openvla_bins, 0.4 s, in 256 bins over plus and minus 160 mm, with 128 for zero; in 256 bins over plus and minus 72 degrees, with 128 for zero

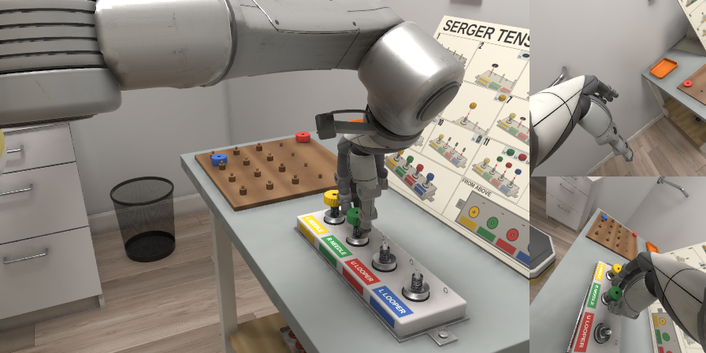R 123 47 696, 5 91 42, -13 -41 90, 31, tips 15 27 134, 26 74 136, 7 75 135, -11 43 71. L -91 -388 1197, 4 91 41, -97 13 -20, 104, tips 9 10 133, 25 -112 135, 6 -113 135, -11 -113 131. Base. Camera 1222, -4 -91 -41

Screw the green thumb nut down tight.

129 128 128 124 51 93 77 128 128 128 128 128 128 128 128 128 128 128 128 128 128 128 128 128 128 255 128 128 128 128 128 128 128 128 128 128 128 128 128 128 128
